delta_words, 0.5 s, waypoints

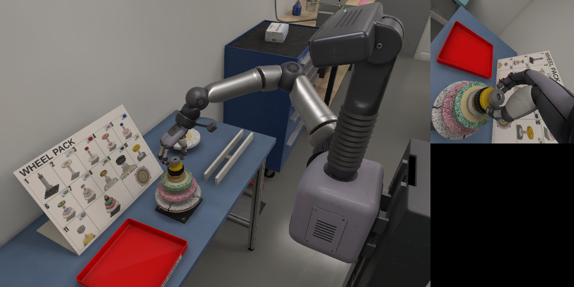R -125 603 745, 1 100 1, -84 1 -54, 37, tips 13 14 104, 20 64 105, 5 64 106, -8 34 53. Base. Camera 806, 0 59 81, 100 0 0

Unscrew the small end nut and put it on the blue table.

R near 1 cw 60 open 1t500500500i500500500m500500500r500499502 B500500500
